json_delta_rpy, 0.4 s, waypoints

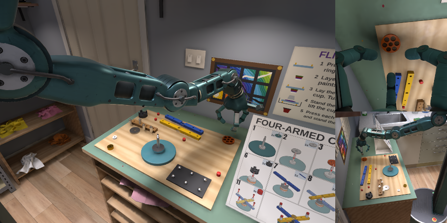R 725 -4 97, 0 0 -100, -97 25 0, 55, tips 0 -35 140, 31 18 141, -31 18 141. Base. Camera 115 -361 547, 51 70 -50, 80 -59 -1

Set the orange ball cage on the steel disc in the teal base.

{"arm": {"position": {"x": 0.5, "y": 0.1, "z": -66.4}, "rotation": {"roll": 0.0, "pitch": -0.1, "yaw": 0.0}, "thumb": {"thumb_x": 0.0, "thumb_y": -0.5, "thumb_z": 0.5}, "index": {"index_x": 0.0, "index_y": 0.5, "index_z": 0.3}, "middle": {"middle_x": 0.4, "middle_y": 0.5, "middle_z": 0.1}}}
